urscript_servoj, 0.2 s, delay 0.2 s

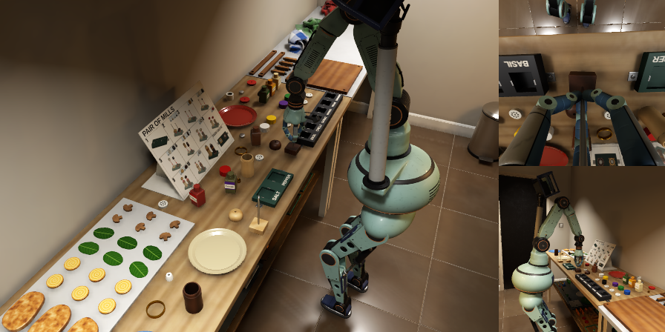R joints -17 15 134 -4 25 -49, 313 103 87, 0 0 -100, 34 94 0, 1, tips 0 -8 146, 8 4 147, -7 4 147. Torso joints 294. Base. Camera -424 1334 1088, 48 -61 -63, -79 -61 -1
servoj([-0.3035, 0.2573, 2.3469, -0.0765, 0.4300, -0.8505])
rq_move(254)
set_thumb([0.000, -0.008, 0.146])
set_index([0.008, 0.004, 0.147])
set_middle([-0.007, 0.004, 0.147])
set_torso([0.294])
set_base([0.000, 0.000, 0.0000])

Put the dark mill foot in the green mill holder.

servoj([-0.4096, 0.0878, 2.2861, -0.0721, 0.6623, -0.7828])
rq_move(255)
set_thumb([0.000, 0.001, 0.142])
set_index([-0.005, -0.002, 0.139])
set_middle([0.006, -0.003, 0.139])
